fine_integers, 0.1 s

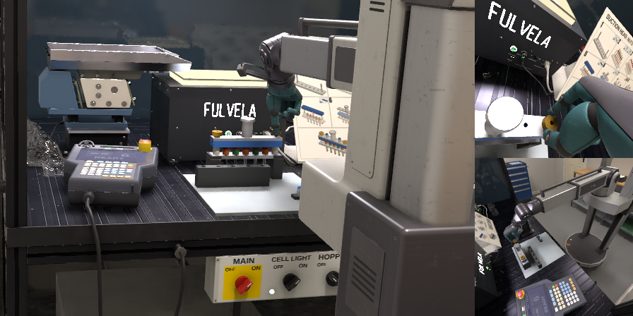R 854 -6 132, -1 -1 -100, 86 -51 0, 2, tips 11 32 122, 20 64 123, 7 35 80, -8 31 74, -18 32 64. Base. Camera -930 640 509, 93 -29 -23, -28 -96 6
85448,-589,13150,27214,15605,-142,237,1128,3231,12194,1971,6441,12294,663,3496,8037,-796,3066,7396,-1753,3160,6425,0,0,0

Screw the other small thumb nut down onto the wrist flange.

85420,-572,13137,27224,15596,-145,0,2128,4831,11594,1731,4896,11887,670,3528,8046,-796,3080,7399,-1748,3163,6444,3,0,1
